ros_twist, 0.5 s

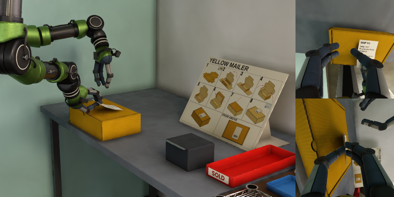R 434 -24 917, 88 27 -39, 42 -6 90, 0, tips 0 -5 144, 12 6 146, -12 6 146. L 527 69 963, 0 0 -100, -4 -100 0, 28, tips 0 23 146, 12 -22 146, -12 -22 147. Base. Camera -445 -1479 1398, 59 76 -27, 79 -61 0

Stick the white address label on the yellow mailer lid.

right_twist: {linear: {x: -0.001, y: 0.000, z: 0.001}, angular: {x: 0.00, y: 0.00, z: 0.00}}
right_gripper: {position: 0.000}
right_thumb: {thumb_x: 0.000, thumb_y: 0.000, thumb_z: 0.000}
right_index: {index_x: 0.000, index_y: 0.000, index_z: 0.000}
right_middle: {middle_x: 0.000, middle_y: 0.000, middle_z: 0.000}
left_twist: {linear: {x: -0.022, y: -0.159, z: -0.097}, angular: {x: 0.00, y: 0.00, z: 0.00}}
left_gripper: {position: 0.028}
left_thumb: {thumb_x: 0.000, thumb_y: 0.000, thumb_z: 0.000}
left_index: {index_x: 0.000, index_y: 0.000, index_z: 0.000}
left_middle: {middle_x: 0.000, middle_y: 0.000, middle_z: 0.000}
cmd_vel: {linear: {x: 0.000, y: 0.000}, angular: {z: 0.000}}
